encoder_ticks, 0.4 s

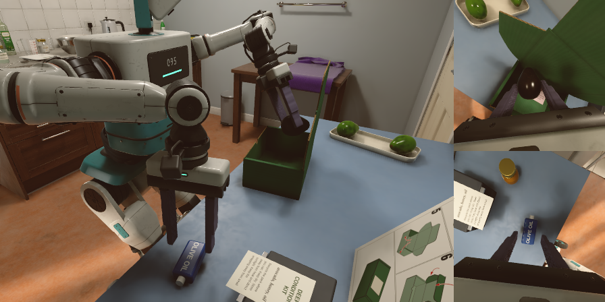R joints 123 68 -124 111 -84 86 -59, 414 -376 57, 2 -9 -100, -99 -14 0, 63. L joints 112 32 -99 114 -101 75 -52, 505 70 139, 50 -11 -86, 56 -72 41, 63. Torso joints 258. Base. Camera 611 -674 438, -34 81 -48, 92 39 1
3450,2827,641,3311,1087,3029,1374,63,3322,2412,918,3347,895,2896,1452,63,258,0,0,2048

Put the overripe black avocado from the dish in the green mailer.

3449,2828,640,3312,1086,3027,1374,63,3229,2397,840,3368,745,2825,1529,62,259,0,0,2048
